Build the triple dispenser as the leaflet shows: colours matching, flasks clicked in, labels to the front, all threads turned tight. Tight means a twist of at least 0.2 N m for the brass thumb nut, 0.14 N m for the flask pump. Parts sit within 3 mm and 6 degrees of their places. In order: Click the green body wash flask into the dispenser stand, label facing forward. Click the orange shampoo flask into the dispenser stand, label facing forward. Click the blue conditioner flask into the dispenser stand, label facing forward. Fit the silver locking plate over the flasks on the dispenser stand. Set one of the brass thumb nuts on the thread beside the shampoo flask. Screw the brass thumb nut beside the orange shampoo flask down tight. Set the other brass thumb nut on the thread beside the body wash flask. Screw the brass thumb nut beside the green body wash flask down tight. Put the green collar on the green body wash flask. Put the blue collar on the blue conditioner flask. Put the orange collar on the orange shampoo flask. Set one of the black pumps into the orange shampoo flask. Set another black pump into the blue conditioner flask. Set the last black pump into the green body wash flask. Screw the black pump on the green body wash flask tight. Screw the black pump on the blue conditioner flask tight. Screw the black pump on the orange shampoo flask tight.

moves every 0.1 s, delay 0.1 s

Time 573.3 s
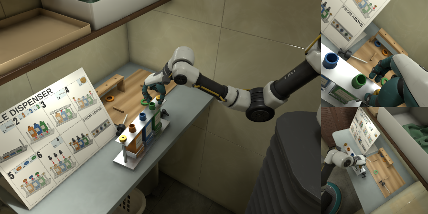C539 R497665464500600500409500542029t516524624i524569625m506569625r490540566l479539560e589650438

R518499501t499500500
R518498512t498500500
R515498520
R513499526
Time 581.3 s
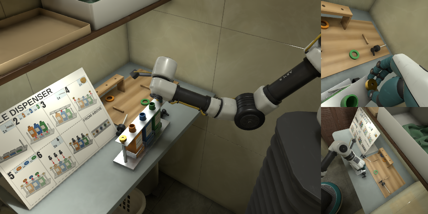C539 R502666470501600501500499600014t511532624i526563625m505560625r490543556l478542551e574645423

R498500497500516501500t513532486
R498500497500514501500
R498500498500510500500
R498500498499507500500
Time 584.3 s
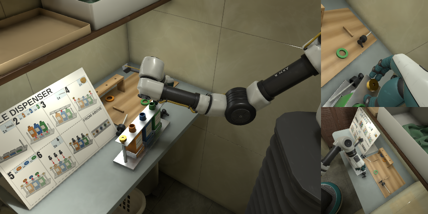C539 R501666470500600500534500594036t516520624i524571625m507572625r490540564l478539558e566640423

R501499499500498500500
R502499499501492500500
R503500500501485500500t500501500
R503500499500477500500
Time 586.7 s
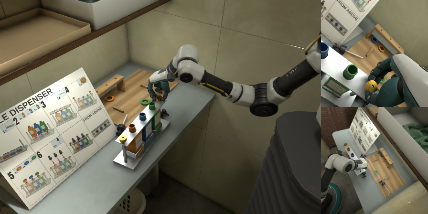C539 R501666470500600500410500543020t515527625i524562626m507563625r490540566l479539559e595650444

Rt505537483i497485493m499487492l501500497
Rt505539480i498482493m499485492r500500497l501500497
Rt505541479i497479492m499483492r500500497l501500498
Rr500500497l500500498
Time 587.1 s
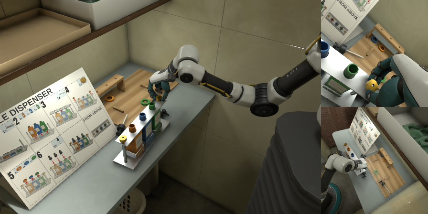C539 R501666470500600500410500543017t515530623i523563624m506562623r490540563l479539557e595650444

Rr500500497l500500498
Rt505540479r500500497l500500498
R500498499500502500500
R500498498500508500500m501484493r500501498l500501498
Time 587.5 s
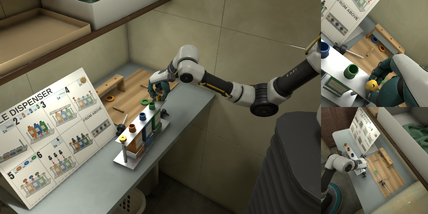C539 R501666470500600500410500543016t515530624i522562624m505561623r490540560l479539554e595650444

R500498497500514500500
R500499496500516500500
R501499496500516500500m498482490r499501499l500501499
R501499497500516500500
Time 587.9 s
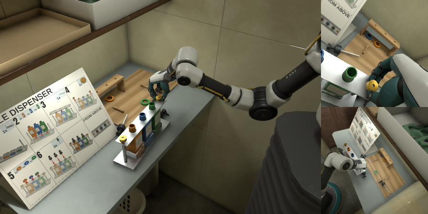C539 R501666470500600500418500557017t512531623i522562625m507563624r490541557l479540552e592651439

R501499498500516500500
R501498499500516499500t511539480m501480490r500501499
R502498499500514499500
R502498499500511500500
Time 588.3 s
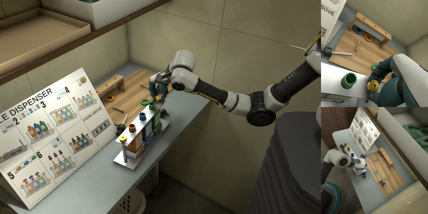C539 R501666469499600500432500574016t508532623i522561624m506564624r490542556l478541551e588652433

R502498498500507500500t514539480m495478489
R502498497500505500500
R502498498500505499500t516539480
R502498499500506499500
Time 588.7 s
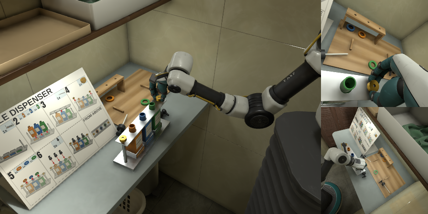C539 R501666469499600500441500581016t508532623i523561624m506564624r490542556l478541551e587651430

R502498499500506500500
R502498498500506500500
R502498498500506500500t516539480
R502498499500506499500
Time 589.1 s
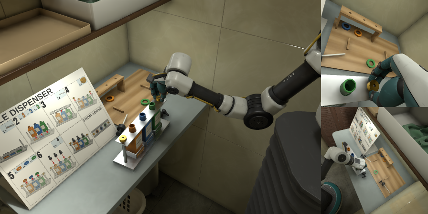C539 R501666469499600500448500585016t509532623i522561625m505564624r490542556l478541551e585651429

R502498498500506499500
R502498498500506500500
R501498499500498500500t516539479
R501498499500496500500
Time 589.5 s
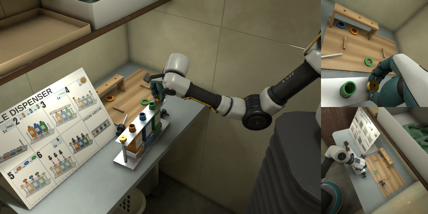C539 R501666470499600500454499589016t509532623i522561625m505564624r490542556l478541551e583650428

hold
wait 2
Rt509522492i499489496m500489495
Rt501500500i500500501m500499500
Rt500498500i500502500m500502500
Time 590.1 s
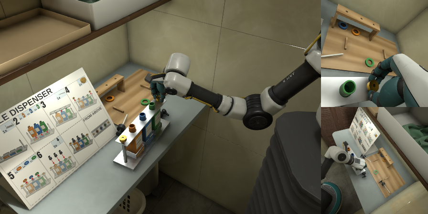C539 R501666470499600500451499587016t510531623i523562625m505563624r490542556l478541551e584651428

Rt500496500i499504500m500504500
Rt502489500i500511500m500510500r500499502l500499501
Rt504481500i500521499m501520500r500497503l501497503
Rt504486501i501515500m501513501r500499506l501498505
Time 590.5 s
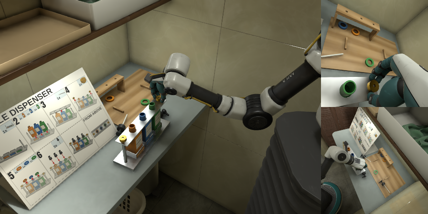C539 R501666469499600500451500587028t511525623i522568625m505569624r490542557l478541551e584651428

Ri501506500m501505500r500499504
Rt501499501r500500503l500500502
Rm501499500r500500502l500500502
Rr500500502
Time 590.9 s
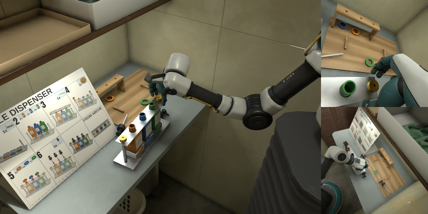C539 R501666470499600500451500587055t514512625i524581625m506581625r490540563l479539557e584651428

Rr500500502l500500502
Rr500500502
Rr500500502l500500502
R501494498
R502488498
R502486499499498499500
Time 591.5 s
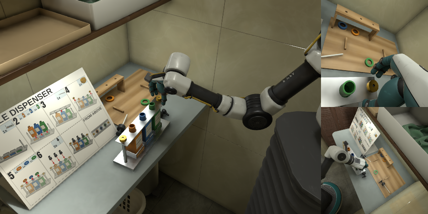C539 R501665469499600500451500587054t514512625i524581625m507581625r490540566l478539560e584650428

R501488500497495496500
R501491501496493494500
R501494503497490492500
R502496509497487491500
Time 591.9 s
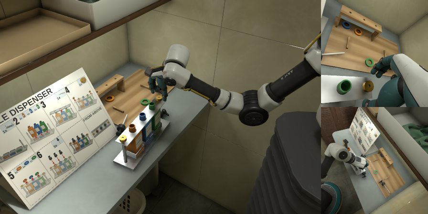C539 R502661470506600496445506583054t514512625i524581625m507581625r490540566l478539560e581648431

R503498514498485490500
R501503522499482491500
R496510530501478493500
R488519536502476498500
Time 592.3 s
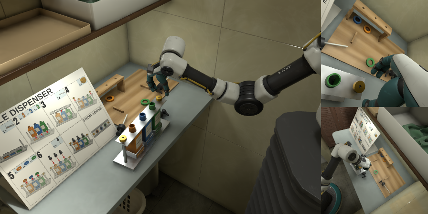C539 R502662477520598497428517567054t514512625i524581625m507581625r490540566l478539560e579645440

R480527537501478504500
R475532536500481509500
R474534534500483512500
R477531528500486512500
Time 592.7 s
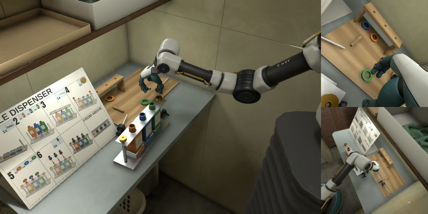C539 R493675494515599504410512542054t514512625i524581625m507581625r490540566l478539560e580640450

R481528522499489511500
R488522514498493509500
R495518507497496506500
R499511502497498503500
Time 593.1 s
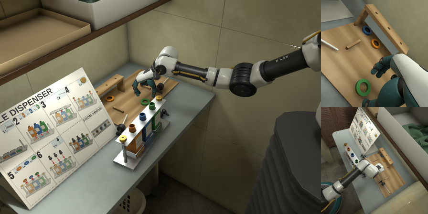C539 R486686502502600502404501529054t514512625i524581625m507581625r490540566l478539560e578636455

R500504499
hold
R501498498500500501500
hold
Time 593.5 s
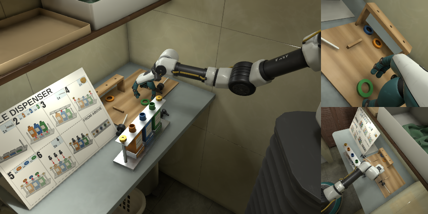C539 R486689503500600500404500528054t514512625i524581625m507581625r490540566l478539560e577635455

hold
R501500499
R500502499500499500500
R500505499
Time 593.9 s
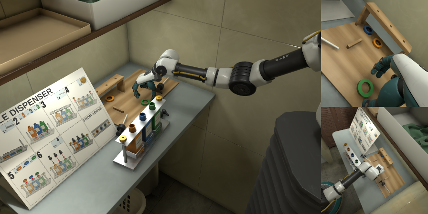C539 R486689503500600500404500528054t514512625i524581625m507581625r490540566l478539560e577635455

R500507499
R501508499
R502508499
R502506499
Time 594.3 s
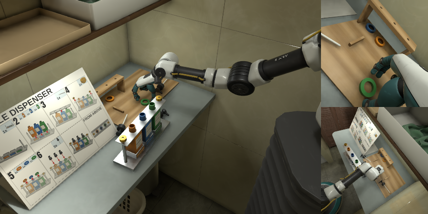C539 R485693503500600500404500527054t514512625i524581625m507581625r490540566l478539560e576634454

R501504499
hold
hold
hold
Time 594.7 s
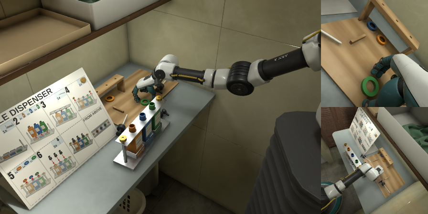C539 R485695503500600500404500527054t515512624i524581625m507581625r490540566l478539560e575634454

Rt501501499
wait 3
R502497498t500505500i500495500m500496500
hold
Ri500495500m500495500
R501498499t500504500i500495500m500496500
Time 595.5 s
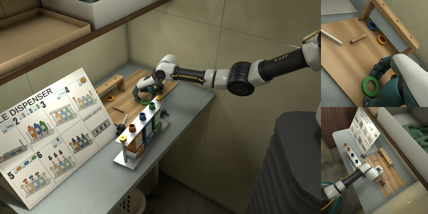C539 R485695503500600500404500527046t515517624i524577625m507577625r490540566l478539560e575634454

Ri500495500m500496500
Rt500503500i500496500m500496500
Rt500503500i500496500m500496500
Rt500499500i500501500m500496500
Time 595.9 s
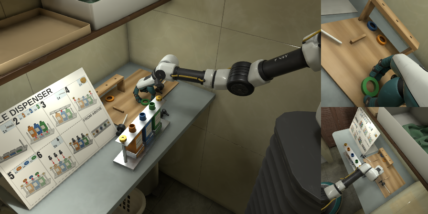C539 R485695503500600500404500527038t515519624i524572625m507572625r490540566l478539560e575634454

Rm500496500
Rt500504500i500498500m500499500
Rt500510499i499495499m500499499r500500497l501501498
Rt500507500i500497500m500500499
Rt500506499i500497499m500498499r500500497l501500497
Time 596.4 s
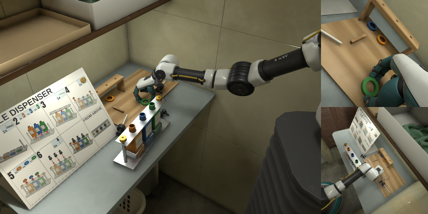C539 R485695503500600500404500527037t515520624i524571625m507571625r490540564l479539559e575634454

Rt501507499i500496499m500496499r500500497l500500498
Rt501508499i499495499r500500497l500500498
Rr500500497l500500498
Rr500500497l501501498
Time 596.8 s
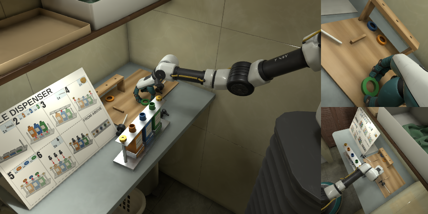C539 R485695503500600500404500527036t515520624i524571625m507571625r490540561l479540556e575634454

R501497499l501501498
R501491499r500501498l500501498
R501484499
R502475496502498500500
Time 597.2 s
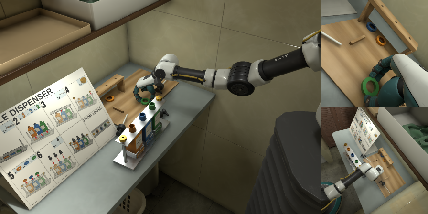C539 R485693503500600500404500527036t515520624i524571625m507571625r490541558l479541553e575634454

R503468491503496500500r499501499l500501498
R504460479502495500500
R505456469500495499500t501510498m499496499r500501499
R505454461499495498500t501511498i499494499m499495499r500501499
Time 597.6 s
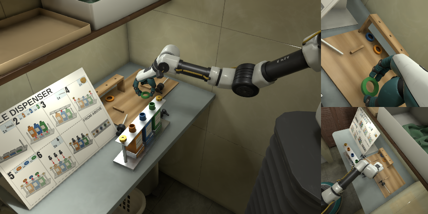C539 R486680497500600503402499522036t515520624i524571625m507571625r490542557l478542551e580637456

R506454458499495497500
R507458455498496497500t501511498m500495499r500501499
R509462451497497497500
R512474451496500498500
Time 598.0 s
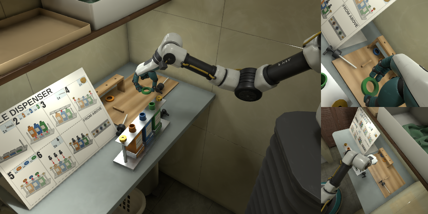C539 R489662480503600501401502516035t515521624i523571625m506570625r490543556l478542551e582640453

R514484452495502499500
R513494460495503499500
R509499469496502500500
R506503480499501501500
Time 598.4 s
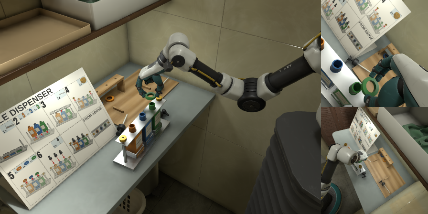C539 R493657462503600496402504518035t515521624i523571625m506570625r490543556l478542551e583645445

R504503488502500502500
R502502494
hold
hold
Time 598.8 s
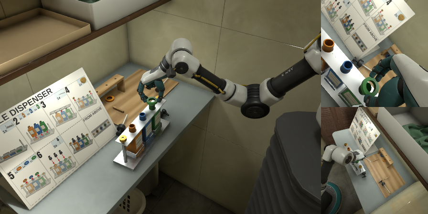C539 R494658458501600497402502518035t515521624i523571625m506570625r490543556l478542551e585648440

hold
R501498498
R500498498501500500500
R500499497502500500500
R500499497503500501500
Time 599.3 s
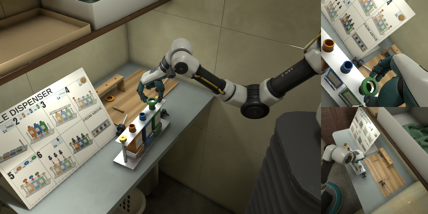C539 R494658458502600498402502518035t515521624i523571625m506570625r490543556l478542551e585648439

R500499498
R501500499501500500500
hold
R501501499
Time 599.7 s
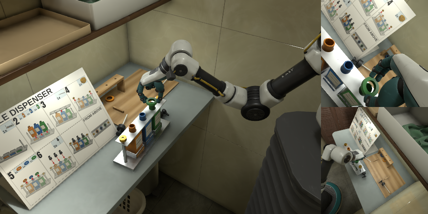C539 R494659458501600500402501518035t515521624i523571625m506570625r490543556l478542551e585649437

R500501499
R501502498
R501502498
R501503499
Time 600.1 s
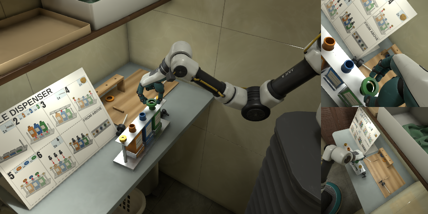C539 R494660458501600500402501518035t515521624i523571625m506570625r490543556l478542551e585649437

R501504499
R501505499
R500498499t499511498
R500494499
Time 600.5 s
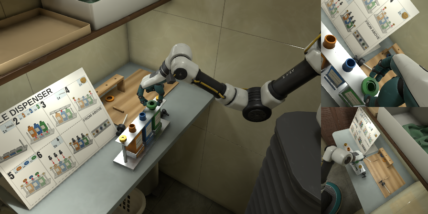C539 R494662458502600500402502518035t515521624i523571625m506570625r490543556l478542551e586649437

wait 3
R501498499
hold
R501497499
R501496499
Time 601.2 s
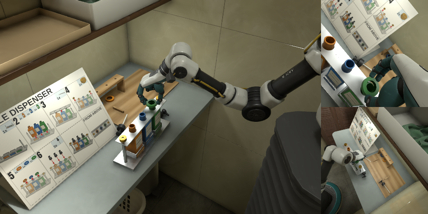C539 R494661458501600500402501518035t514521624i523571625m506571625r490543556l478542551e585649437

R501496499499500501500t502511498
R502497499498500502500
hold
hold
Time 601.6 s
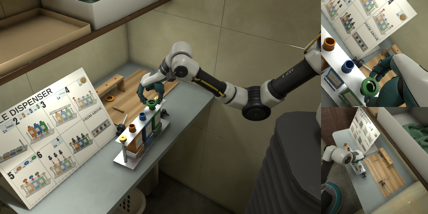C539 R494660458500600498402500518035t514521624i523571625m506571625r490543556l478542551e586649438

hold
hold
R500498498500500501500
hold
R500499499
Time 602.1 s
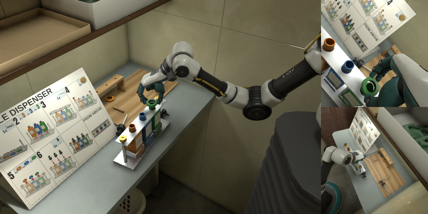C539 R494660458499600498402499518035t515521624i523571625m506571625r490543556l478542551e587649438

R500500499
R501502499
R501503499
R501498499
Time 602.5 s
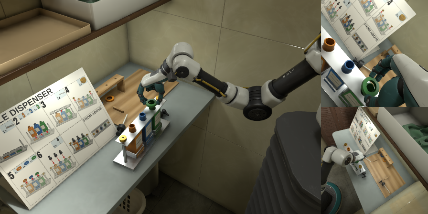C539 R494661458499600498402499518035t515521624i523571625m506571625r490543556l478542551e587649438

hold
hold
hold
hold
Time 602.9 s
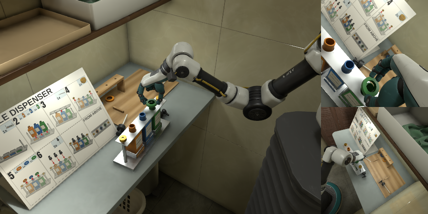C539 R494661458499600498402499518035t515521624i523571625m506571625r490543556l478542551e587649438

hold
hold
R500499499
R499499499499500501500
R500499498
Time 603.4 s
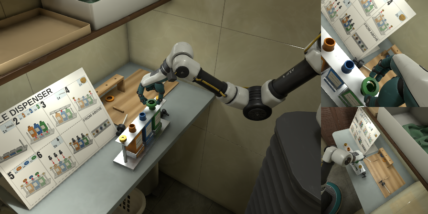C539 R494661458499600498402499518035t515521624i523571625m506571625r490543556l478542551e587649438

R502500498
R502500498
R503500499
R503500500
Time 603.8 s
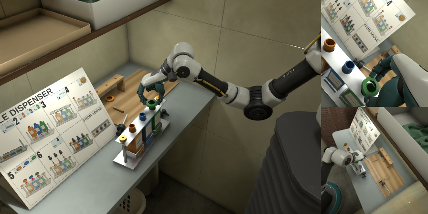C539 R494661457498600497402498518035t515521624i523571625m506570625r490543556l478542551e588649439

R503500501
R501500501
R500500502
R499499501
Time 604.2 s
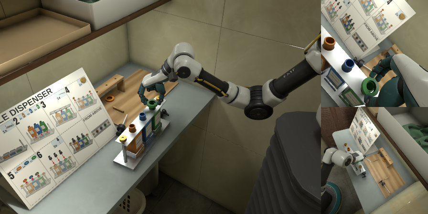C539 R495661458498600497402499518035t515521624i524571625m506570625r490543556l478542551e588649440

R498498499
R498498497
R499498497
R500499497
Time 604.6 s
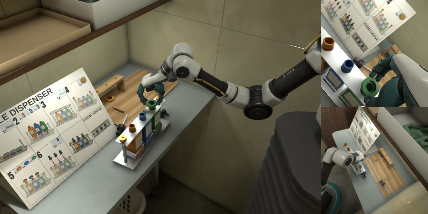C539 R494662458498600497402499518035t515520624i523571625m506570625r490543556l478542551e588649439

R501499496
hold
R502499498
R502499499
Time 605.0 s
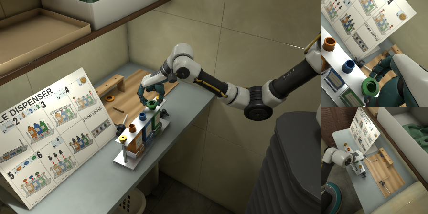C539 R494662457498600497402499518035t514520624i523571625m506570625r490543556l478542551e588650438

R501499500t501507499i499496500m501497499
hold
hold
Ri500495499
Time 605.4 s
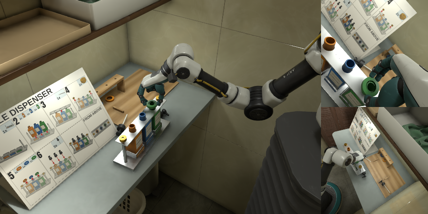C539 R494662458498600497402499518036t514520624i523571626m506571625r490543556l478542551e588650439

hold
R501498500
R501499500
R500500499
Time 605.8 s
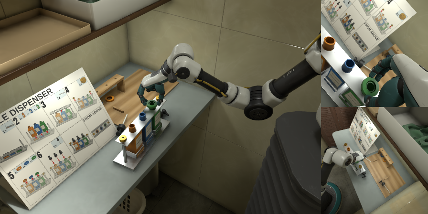C539 R494662458498600497402499518036t514520624i524571626m507571625r490543556l478542551e588650439

R500501499
R501501499
R501502499
R501503499t502508499r500500501
